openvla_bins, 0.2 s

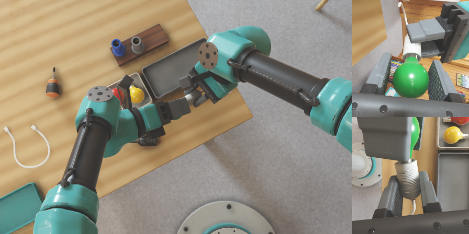R 50 -54 809, -48 45 75, -61 -79 8, 27. L 4 -19 788, 85 -30 44, 41 -16 -90, 55. Camera 964, 0 -16 -99

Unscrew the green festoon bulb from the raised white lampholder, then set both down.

128 128 128 128 128 128 1 128 128 129 194 80 167 148
